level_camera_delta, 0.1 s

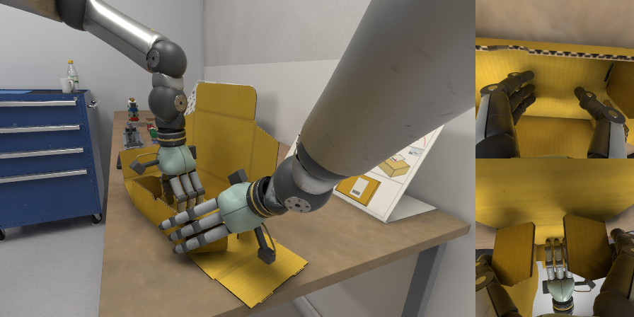R -40 270 450, -55 59 58, -72 1 -69, 126, tips 0 -101 125, 23 89 137, 0 90 136, -23 101 130. L -129 289 540, 5 100 2, -67 2 75, 64, tips 0 41 144, 23 -41 146, 0 -40 146, -23 -40 147. Base. Camera 310, 1 31 95, 100 -3 0

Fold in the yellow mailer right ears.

R501501505500499500500t500506505i500499500m500500501r500495503 L499516500503499500507t500507501i500476500m500500501r500500500 B500500500
